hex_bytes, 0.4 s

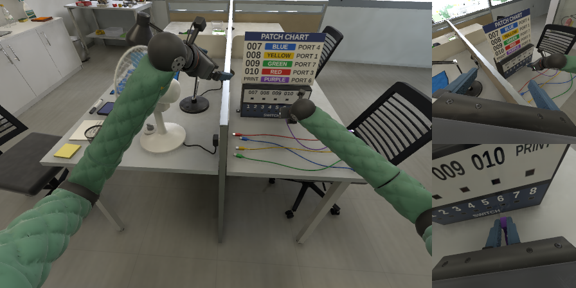R 336 563 789, 4 65 76, 100 0 -6, 13. L -1 252 629, 53 42 74, 65 36 -67, 110. Base. Camera 626, 0 69 72, 100 0 0

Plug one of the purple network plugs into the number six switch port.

8228108AE800800800FFF8028017FB800800800000800800800
